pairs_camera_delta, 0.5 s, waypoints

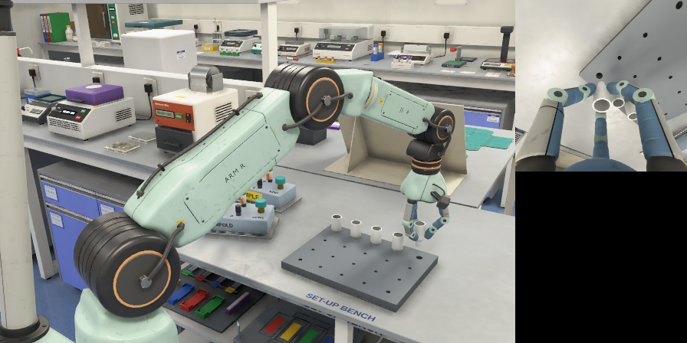R 361 135 1123, 4 93 38, -92 -11 37, 18, tips 0 -16 146, 15 9 146, -15 8 146. Base. Camera 635, -4 -93 -37

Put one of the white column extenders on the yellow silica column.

position x=-92 y=-67 z=+16 rotation rx=-0.1 ry=+0.3 rz=+0.6 grip=-14 thumb thumb_x=+0 thumb_y=+20 thumb_z=-11 index index_x=-26 index_y=-14 index_z=-17 middle middle_x=+26 middle_y=-15 middle_z=-18 | base forward=+0 left=+0 turn_left=+0.0
